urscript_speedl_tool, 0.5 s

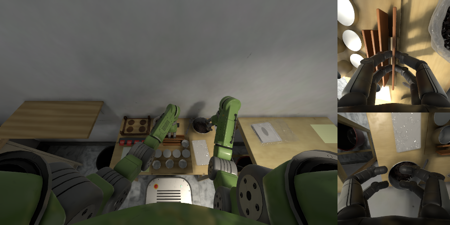R 304 693 352, 0 100 -1, -100 0 8, 22, tips 18 -19 131, 18 19 131, -18 19 131, -18 -19 131. L 22 801 349, 0 98 -19, 1 19 98, 0, tips 18 7 146, 18 -8 146, -18 -8 146, -18 8 146. Base. Head 0 55. Camera 851, 0 82 57, 100 0 0

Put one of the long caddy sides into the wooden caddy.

speedl(in_tool([0.000, 0.000, 0.000, 0.00, 0.00, 0.00]), a=5) # right
rq_move(209) # right
set_thumb([0.000, 0.000, 0.000]) # right
set_index([0.000, 0.000, 0.000]) # right
set_middle([0.000, 0.000, 0.000]) # right
set_ring([0.000, 0.000, 0.000]) # right
speedl(in_tool([0.015, -0.001, -0.088, -0.01, 0.00, 0.00]), a=5) # left
rq_move(254) # left
set_thumb([0.000, 0.000, 0.000]) # left
set_index([0.000, 0.000, 0.000]) # left
set_middle([0.000, 0.000, 0.000]) # left
set_ring([0.000, 0.000, 0.000]) # left
set_base([0.000, 0.000, 0.000])
set_head([0.00, 0.00])
